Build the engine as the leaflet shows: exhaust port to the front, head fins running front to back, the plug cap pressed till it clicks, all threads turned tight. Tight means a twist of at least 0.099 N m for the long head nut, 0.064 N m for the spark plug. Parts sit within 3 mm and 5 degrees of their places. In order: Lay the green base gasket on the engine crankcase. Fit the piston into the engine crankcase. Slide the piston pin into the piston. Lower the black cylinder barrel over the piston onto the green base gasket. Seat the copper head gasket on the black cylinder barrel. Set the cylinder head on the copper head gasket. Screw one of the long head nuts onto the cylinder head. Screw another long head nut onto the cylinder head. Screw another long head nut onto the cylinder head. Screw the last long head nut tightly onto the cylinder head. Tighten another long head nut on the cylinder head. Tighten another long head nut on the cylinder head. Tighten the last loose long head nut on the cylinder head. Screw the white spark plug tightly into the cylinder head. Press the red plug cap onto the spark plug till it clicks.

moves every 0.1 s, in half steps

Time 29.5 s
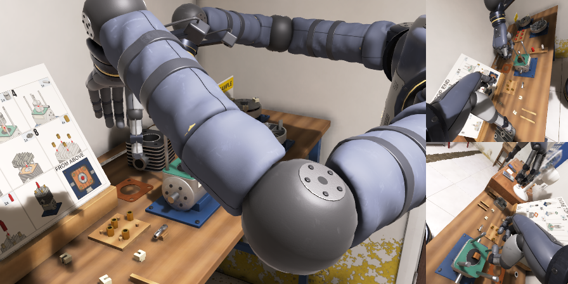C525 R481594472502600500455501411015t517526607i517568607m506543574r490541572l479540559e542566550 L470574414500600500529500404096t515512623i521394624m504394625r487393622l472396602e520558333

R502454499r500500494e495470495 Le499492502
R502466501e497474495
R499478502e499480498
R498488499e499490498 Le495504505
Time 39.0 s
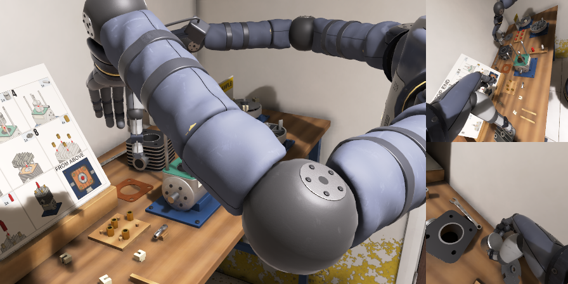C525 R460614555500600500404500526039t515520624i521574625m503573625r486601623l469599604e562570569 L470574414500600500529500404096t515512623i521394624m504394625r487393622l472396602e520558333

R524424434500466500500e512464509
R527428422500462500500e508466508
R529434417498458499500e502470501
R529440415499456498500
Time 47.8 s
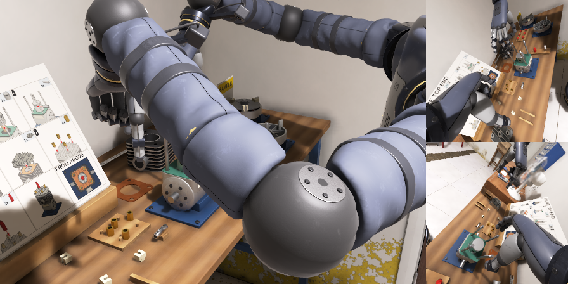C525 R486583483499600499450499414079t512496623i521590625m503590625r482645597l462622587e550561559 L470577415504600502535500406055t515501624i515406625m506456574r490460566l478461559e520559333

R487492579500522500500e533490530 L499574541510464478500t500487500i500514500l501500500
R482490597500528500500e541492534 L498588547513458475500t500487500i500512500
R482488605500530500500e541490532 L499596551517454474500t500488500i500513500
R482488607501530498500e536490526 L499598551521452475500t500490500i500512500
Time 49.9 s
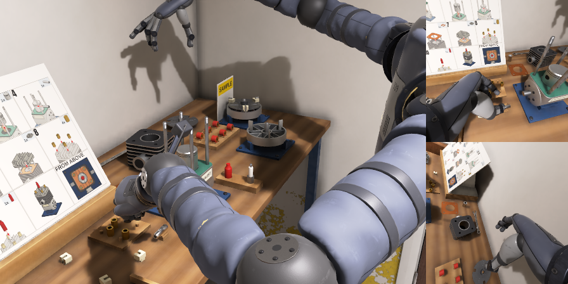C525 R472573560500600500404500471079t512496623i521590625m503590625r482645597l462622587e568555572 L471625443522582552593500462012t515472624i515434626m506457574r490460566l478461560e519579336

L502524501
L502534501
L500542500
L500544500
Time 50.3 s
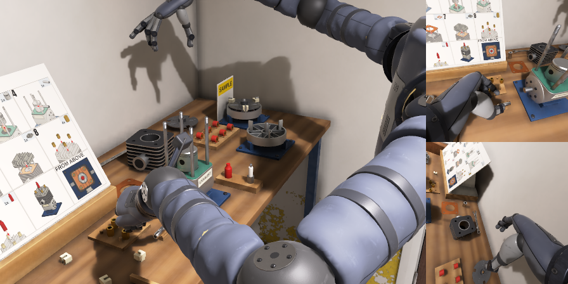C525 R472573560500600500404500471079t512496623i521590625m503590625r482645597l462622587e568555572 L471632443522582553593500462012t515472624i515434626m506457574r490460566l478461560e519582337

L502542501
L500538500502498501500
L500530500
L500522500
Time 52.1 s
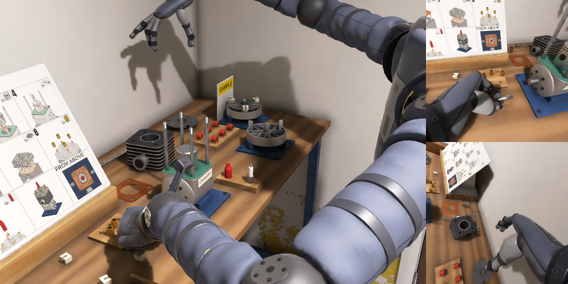C525 R472573560500600500404500471081t512494623i521590625m503590625r482645597l462623586e568555572 L471641443522581554593500463000t515465625i516443626m506457573r490460565l479461559e519587338

Li505526487m500500497r500500497l501500497
Rt500499500 Lt503472487i505527486m500500497r500500497l501500497
Rt500499500 Lm500500497r500500497
Rl499502497 Lt504473488m500500497r500500497l500500498
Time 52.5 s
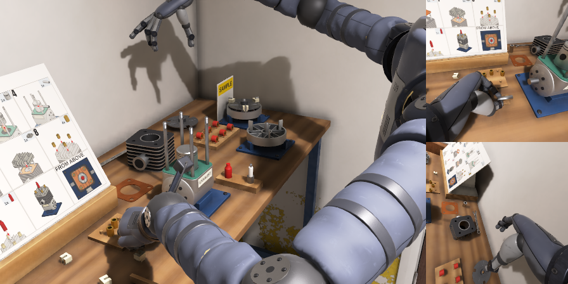C525 R472573560500600500404500471083t511493623i521590625m503590625r482645597l462623586e568555572 L471641443522581554593500463000t514463624i517443625m506456569r490460561l479461555e519587338

Rt500499500 Li504528486m500500497r500500497l500500498
hold
L500500500m500500497r500499498l500499498
L500498500
L500494500
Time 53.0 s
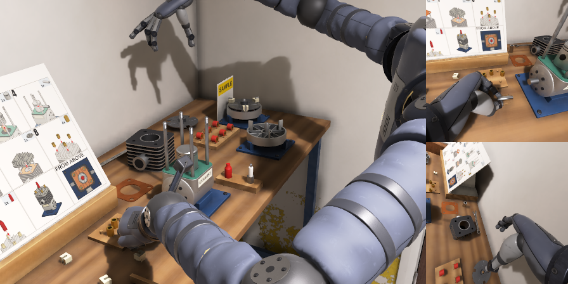C525 R472573560500600500404500471084t511492623i521590625m503590625r482645597l462623586e568555572 L471641443522581554593500463000t514463624i517443626m506456565r490459558l479460552e519587338

L500486500t505472488m500499498r499499499l500499499
Rt500499500 L501476502
L501464504e497476497
L502450509t505472488r500499499l500499499e495470497
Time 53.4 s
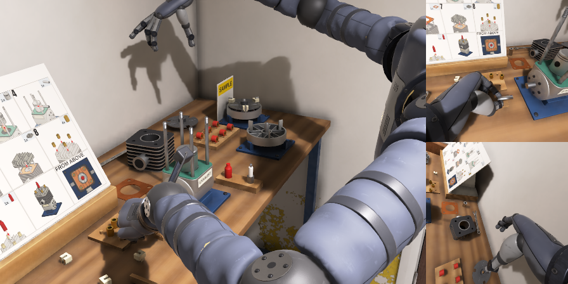C525 R472573560500600500404500471085t511491623i521590625m503590625r482645597l462623586e568555572 L471636443522581554593500463000t514464624i517443626m506455563r490459557l478459551e519584337

L502438517502502501500
Rt500501500 L505430526502502499500
L505422535503502497500
L508426539503502497500
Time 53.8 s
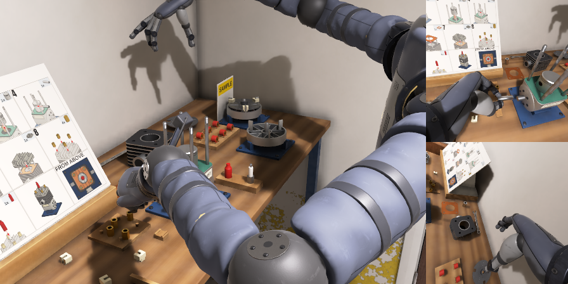C525 R472573560500600500404500471084t511491623i521590625m503590625r482645597l462623586e568555572 L472620449523580555592500462000t515464624i517443625m506455563r490458556l478458551e516579339

L511438544504502499500
L514456541t506472488r500499499
L513474537
L513488528
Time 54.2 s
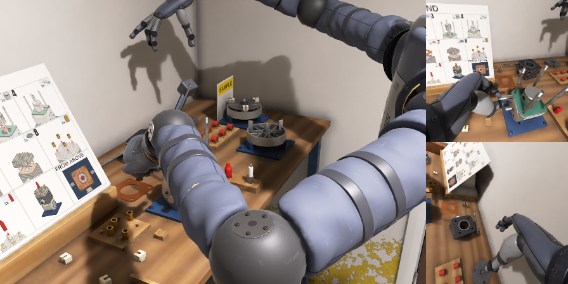C525 R472573560500600500404500471084t511492623i521590625m503590625r482645597l461623585e568555572 L474610457524579556592500461000t515464624i517443625m506455563r490457556l478458551e512577344

L509496519e491492510
L506500510e494490507
hold
hold
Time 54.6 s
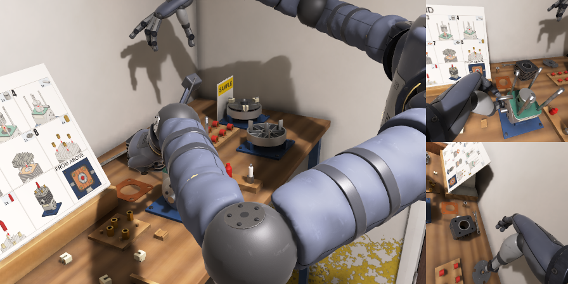C525 R472573560500600500404500471084t511492623i521590625m503590625r482645597l461623585e568555572 L476609460524579556592500461000t516464624i517443625m506455563r490457555l478458550e511577346

hold
Rl500502497 L501508502
L503514505
L504524507498498501500
Rt500499500 L506530510496496501500
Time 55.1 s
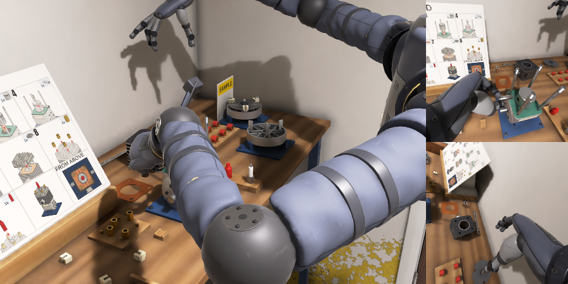C525 R472573560500600500404500471084t511492623i521590625m503590625r482645597l462624585e568555572 L476612461523580556592500462000t516464624i517443625m506455563r490457555l478458550e510578347

L509526513496496501500
L509520513
L509512513498498499500
L508506515
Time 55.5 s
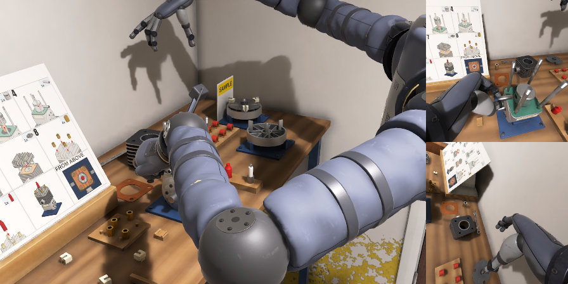C525 R472573560500600500404500471085t511490623i521590625m503590625r482645597l462624585e568555572 L478616464522581555593499464000t516464624i517443625m506455563r490457555l478458550e509580349

L507502514
L506502510
L505502505
L503502503t506472487i504527487
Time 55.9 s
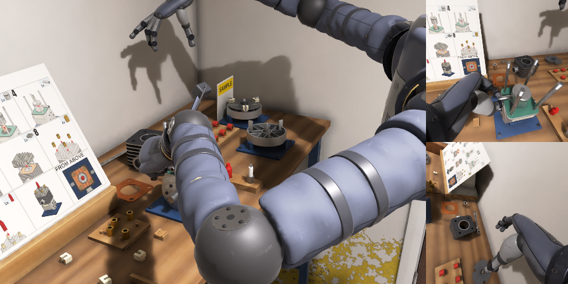C525 R472573560500600500404500471085t511490623i521590625m503590625r482645597l462624585e568555572 L479616466522581554593499464000t516464624i517443625m506455563r490457555l478458550e508581351

L501502502
hold
hold
Rl499502497
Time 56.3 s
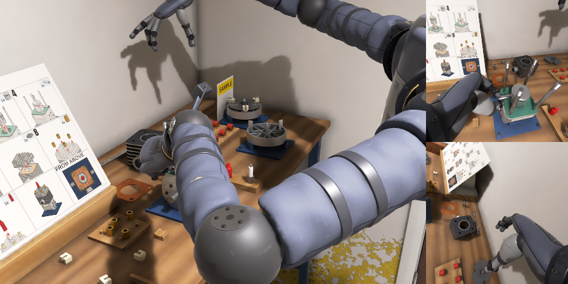C525 R472573560500600500404500471085t511490623i521590625m503590625r482645597l462624585e568555572 L479616466522581554593499464000t517463624i517443626m506455563r490457555l478458550e508581352

hold
hold
L501502502
L502502507
L505502512
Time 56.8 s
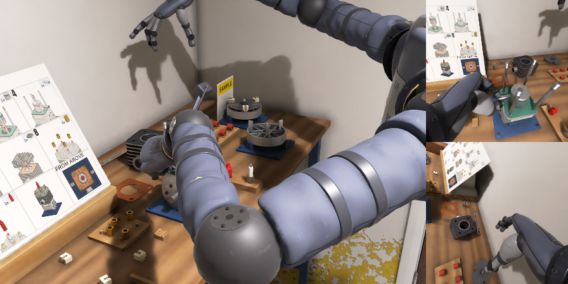C525 R472573560500600500404500471085t511491623i521590625m503590625r482645597l462624584e568555572 L479616467522581554593499464000t517463624i517443626m506455563r490457555l478458550e508581352

L507502512
L507502512
L505502512
Rl499502497 L504502509
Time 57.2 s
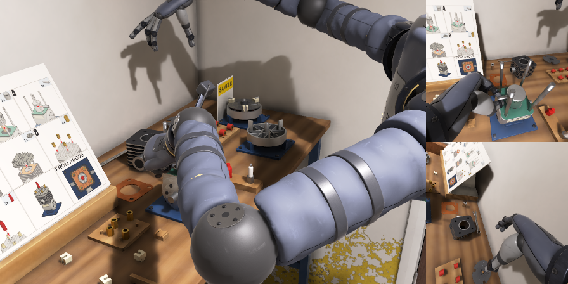C525 R472573560500600500404500471085t511491623i521590625m503590625r482645597l462624584e568555572 L481616469522581554593499464000t516463624i517443626m506455563r490457555l478458550e507582354

hold
L501502502
hold
hold
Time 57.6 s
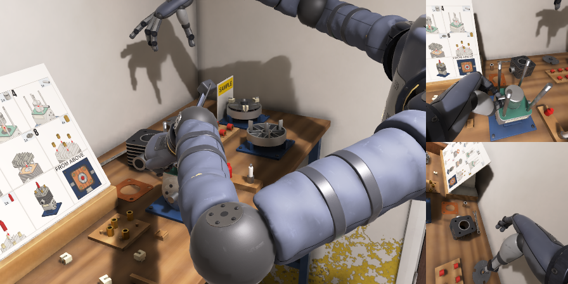C525 R472573560500600500404500471085t511491623i521590625m503590625r482645597l461625583e568555572 L481616470522581554593499464000t516463624i517443626m506455563r490457555l478458550e507582355

Lt503479492i503522491
Lt501493498i501508498
Lt500501500i499499500
Lt500502500i499498500
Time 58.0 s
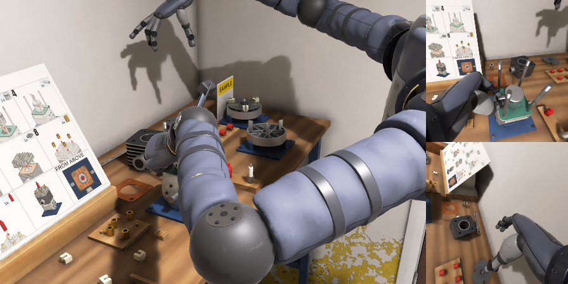C525 R472573560500600500404500471085t511491623i521590625m503590625r482645597l461625583e568555572 L481616470522581555593499464001t516464624i517442626m506455563r490457555l478458550e507582355

Lt500503499i499497499
Lt500504499i499496499
Lt500512500i499489499m500501505r500502504l500501504
Lt499514501i499486500m500501504r500501503l500501503
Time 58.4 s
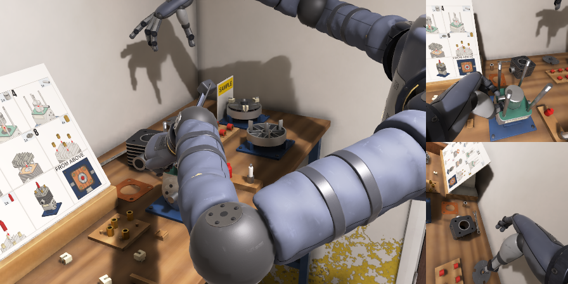C525 R472573560500600500404500471085t511491623i521590625m503590625r482645597l461626582e568555572 L481616470522581555593499464009t516470624i516436625m506456564r490458556l478459551e507582355

Li499490500m500501508r500502507l501502506
Lt500509501m500500506r500501504l500500503
Lt500509500i500497500m500500506l500500503
Lt500510500i500497500m500500502r500500502l500500502
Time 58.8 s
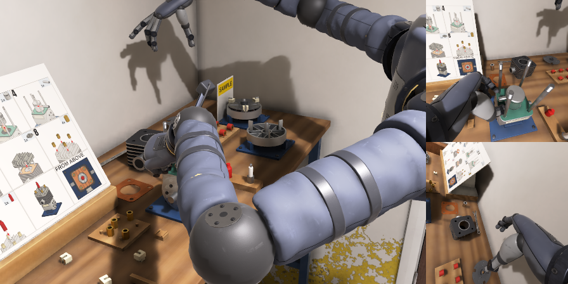C525 R472573560500600500404500471085t511491623i521590625m503590625r482645597l461626582e568555572 L481616470522581555593499464018t515475624i515428625m506457572r490460562l478460556e507582355

Lt500510501m500500502r500500502
Lt500511501i500496500r500500502
Lt500512502i500496501r500500502l501500501
L503502497t500513501i500496501r500500502
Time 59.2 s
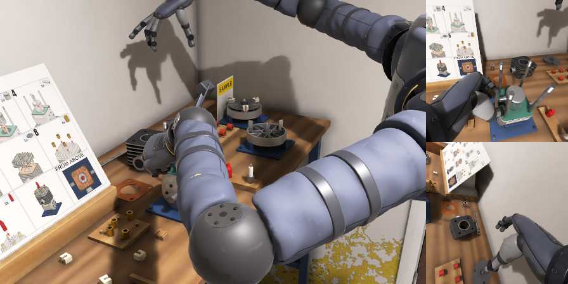C525 R472573560500600500404500471085t511491623i521590625m503590625r482645597l461626582e568555572 L480616470521581555593499464021t515477624i515425625m506457574r490460565l478460558e507582355

L502502492t500513501i500499500
L500502484500502500500t500513501i500502500l500501501
L502500476502504499500t498513501
L509500473507508498500t499512500e515488469
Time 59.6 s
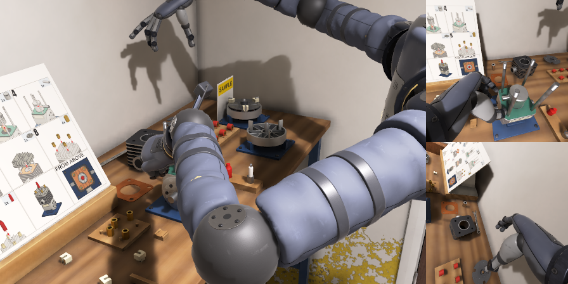C525 R472573560500600500404500471085t511491623i521590625m503590625r482645597l461626582e568555572 L480616467523581555593499463031t515486625i515425626m506457574r490460566l479461559e508582352

L513502476509512496500t500499500e516486465
L517504482511514497500t500493500
L517504490511512497500t500491500
L516502496507508496500
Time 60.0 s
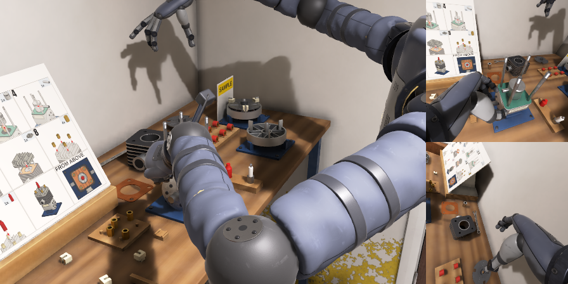C525 R472573560500600500404500471085t511491623i521590625m503590625r482645597l461626582e568555572 L484616464529576559589500455028t515484625i515425626m506457574r490460566l478461560e512581346

L511502499503504497500
L506502502502502499500
hold
hold
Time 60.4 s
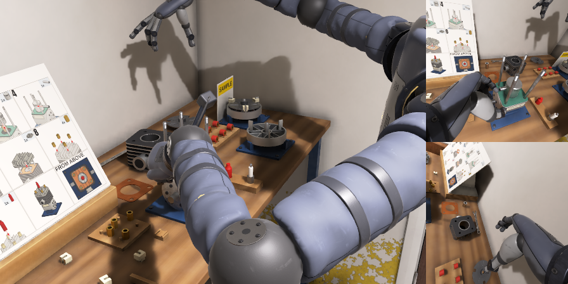C525 R472573560500600500404500471085t511491623i521590625m503590625r482645597l461626582e568555572 L485616464532574560588500453025t515481625i515425626m506457574r490460566l478461560e512581345

hold
hold
L501502502498500499500
L502502507
L503500511
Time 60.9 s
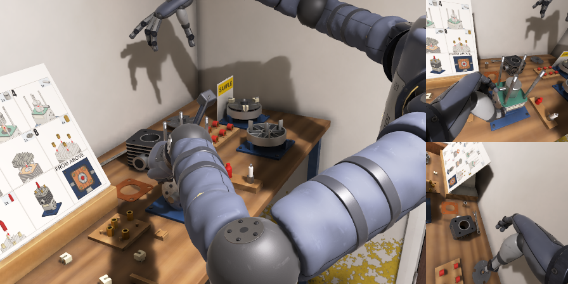C525 R472573560500600500404500471085t511491623i521590625m503590625r482645597l461626582e568555572 L485616464532574559588500453025t515481625i515425626m506457574r490460566l478461560e512581346

L505500512
L507502512
L509502513
L508502515
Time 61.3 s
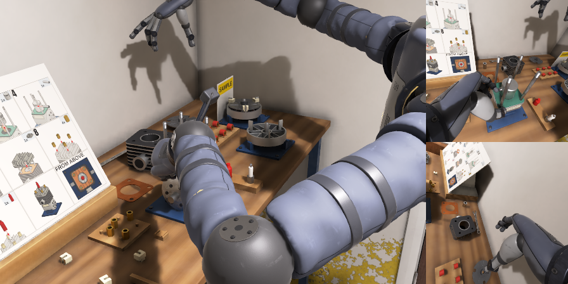C525 R472573560500600500404500471085t511491623i521590625m503590625r482645597l461626582e568555572 L487616467532574559588499453025t515481625i515425626m506457574r490460566l478461560e510582348

L507502514
L506502510
L503502505
L503502505
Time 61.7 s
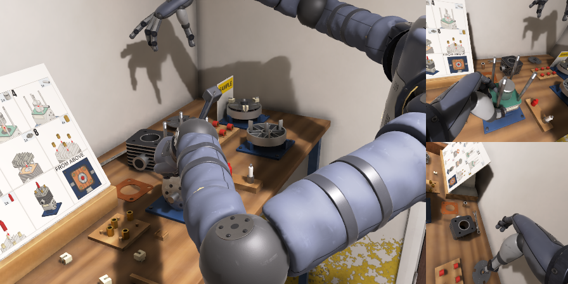C525 R472573560500600500404500471085t511491623i521590625m503590625r482645597l461626582e568555572 L488616469532574559588499453025t515481625i515425626m506457574r490460566l478461560e510583350

hold
hold
hold
L499502496
L496502491
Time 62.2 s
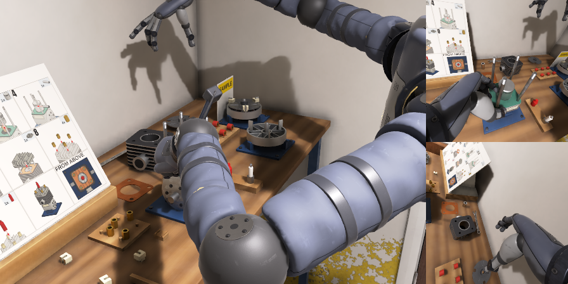C525 R472573560500600500404500471085t511491623i521590625m503590625r482645597l461626582e568555572 L488616469532574559588499453025t515481625i515426626m506457574r490460566l478461560e510583350

L491500481
L484496473
L481490464
L478484457
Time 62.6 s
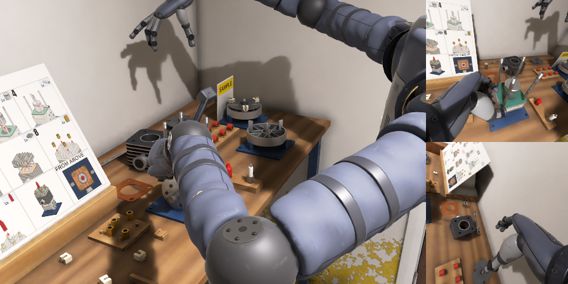C525 R472573560500600500404500471085t511491623i521590625m503590625r482645597l461626582e568555572 L485614464532574559588499453025t515481625i515426626m506457574r490460566l478461560e512581345

L478480457
L481480464
L486486476
L492492485
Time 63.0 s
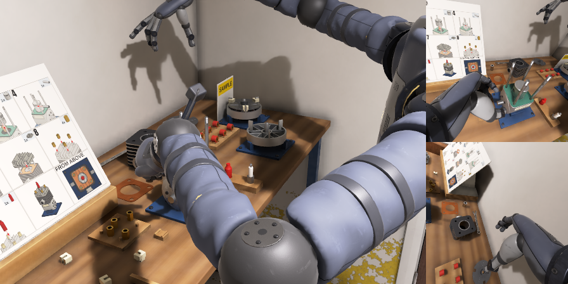C525 R472573560500600500404500471085t511491623i521590625m503590625r482645597l461626582e568555572 L481610456532574559588500453025t515481625i515426626m506457574r490460566l478461560e515578340

L496496493e501484496
Le501490496
hold
L502504501
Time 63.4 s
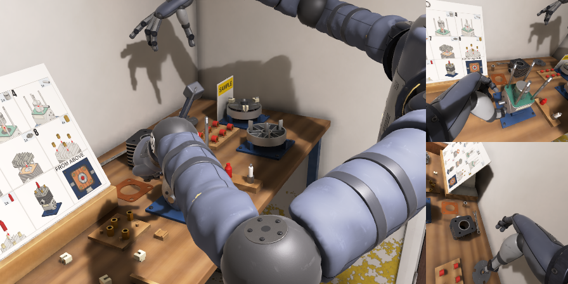C525 R472573560500600500404500471085t511491623i521590625m503590625r482645597l461626582e568555572 L480609455532574559588499453025t515481625i515426626m506457574r490460566l478461560e515576339

R502502499
R506502491
R515502481498502499500
R526504465498506499500
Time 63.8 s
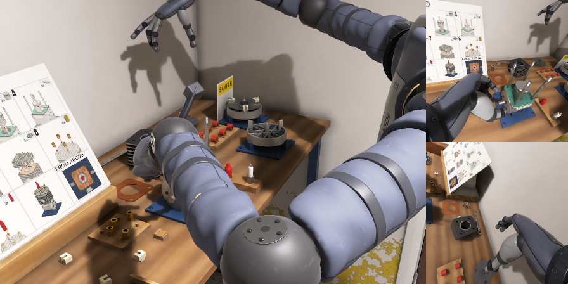C525 R474573558500600500404500472085t511491623i521590625m503590625r482645597l461626582e569555572 L480609455532574559588499453025t515481625i515426626m506457574r490460566l478461560e515576339

R538506450500510500500
R551508435500512500500
R559508425500512500500
R560508421500512500500
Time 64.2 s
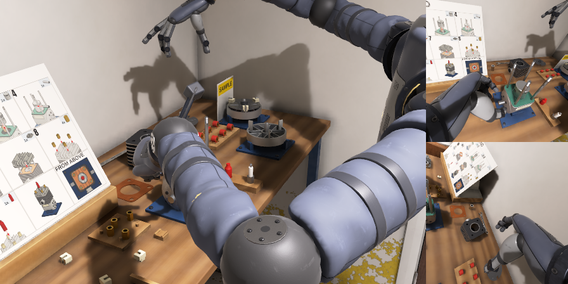C525 R484574545500600500402500480085t511491623i521590625m503590625r482645597l461626582e577556576 L480609455532574559588499453025t515481625i515426626m506457574r490460566l478461560e515576339

R560508421498512499500
R554506430499512498500
R545506442499510498500
R530506458500506500500
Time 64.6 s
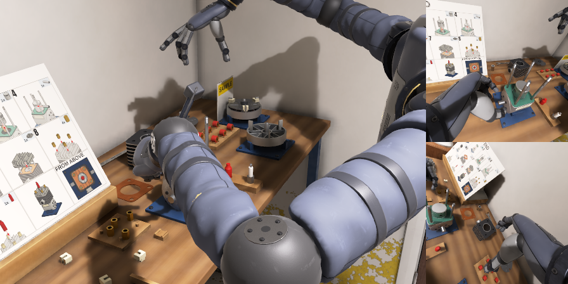C525 R495575530500600500401500488085t511491623i521590625m503590625r482645597l461626582e581556577 L480609455532574559588499453025t515481625i515426626m506457574r490460566l478461560e515576339

R519504476500504500500
R509502490
hold
hold
hold
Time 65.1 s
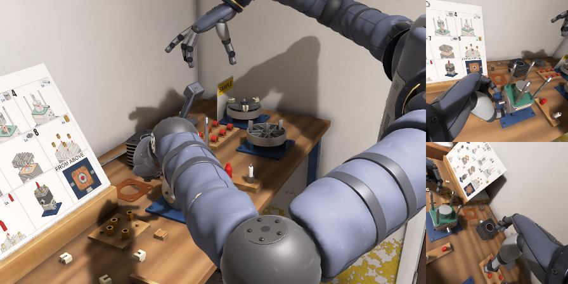C525 R498576526500600500400500490085t511491623i521590625m503590625r482645597l461626582e581556577 L480609455532574559588499453025t515481625i515426626m506457574r490460566l478461560e515576339

R500500500e499488498 L500500500
R500490500e501478498 L500490500e500482500
R500474500e500466500 L500474500e500466500
R500460500e498456499 L501460498e500454500
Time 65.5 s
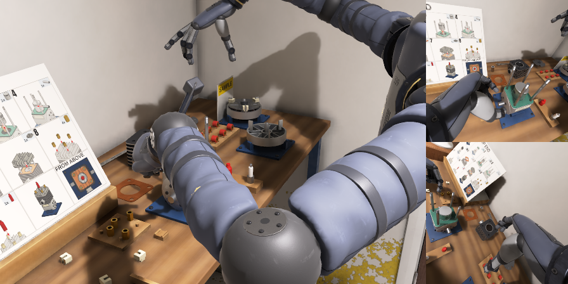C525 R498573526500600500401500490085t511491623i521590625m503590625r482645597l461626582e581552577 L480606455532574559588499453025t515481625i515426626m506457574r490460566l478461560e515573339

R502452501e498450499 L502452499e500448500
R502444501e497446497 L502444501e498446499
R500450500e497450497 L500450500e498452499
R500466500e496460499 L500466500e500462500
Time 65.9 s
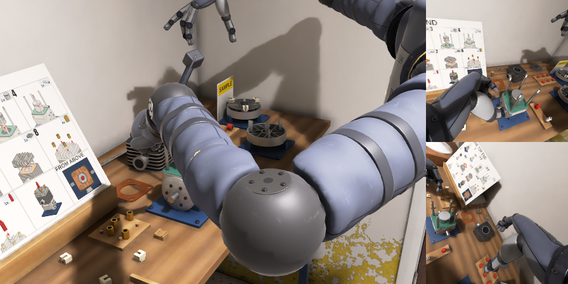C525 R498561527500600500400500490085t511491623i521590625m503590625r482645597l461626582e581542577 L480595455532574559588500453025t515481625i515426626m506457574r490460566l478461560e515563339

R501466498e498460499 L500466500e500460500
R501462498e498456499 L500462500e500456500
R500458500e498454499 L500458500e500454500
R500458500e498452499 L500458500e500452500
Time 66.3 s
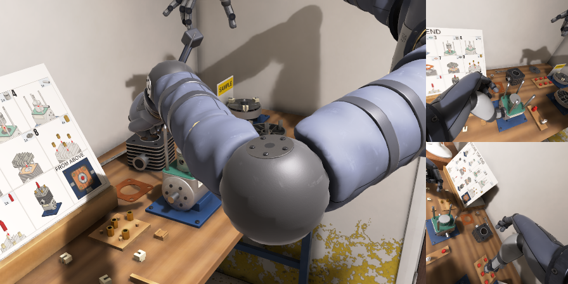C525 R498553526500600500401500490085t511491623i521590625m503590625r482645597l461626582e581533577 L480586455532574559588499453025t515481625i515426626m506457574r490460566l478461560e515554339

R500458500e498452499 L500458500e500452500
R500464500e500454500 L500464500e500454500
R500476500e502462501 L500476500e500462500
R500490500e500478500 L502490501e501480498
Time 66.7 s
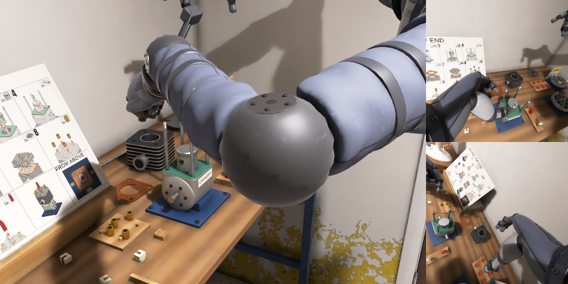C525 R498544526500600500401500490085t511491623i521590625m503590625r482645597l461626582e581524577 L480578455532574559588500453025t515481625i515426626m506457574r490460566l478461560e515545339

Le501494498
hold
hold
hold
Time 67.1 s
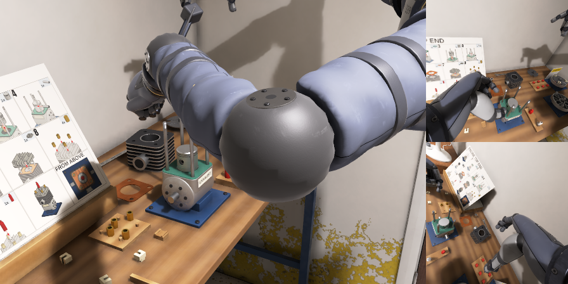C525 R498544526500600500401500490085t511491623i521590625m503590625r482645597l461626582e581524577 L480578455532574559588499453025t515481625i515426626m506457574r490460566l478461560e515545339

hold
B507500500
B520500500
B531500500
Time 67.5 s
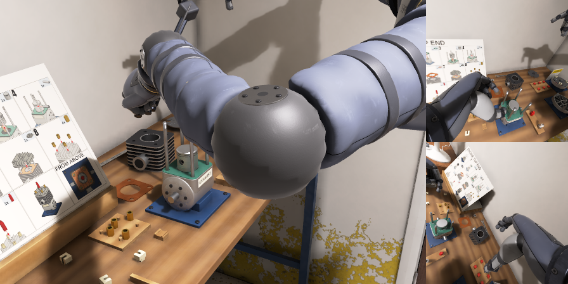C525 R494543527499600500401499490085t511491623i521590625m503590625r482645597l461626582e578524578 L477577456531574559588500453025t515481625i515426626m506457574r490460566l478461560e512545340

B532500501
B522500501
hold
hold
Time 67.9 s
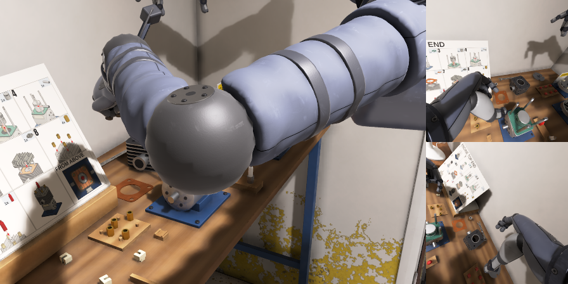C525 R482545530501600499401501490085t511491623i521590625m503590625r482645597l461626582e568524581 L465579459533574559588498453025t515481625i515426626m506457574r490460566l478461560e503545342

hold
hold
R496502501
hold
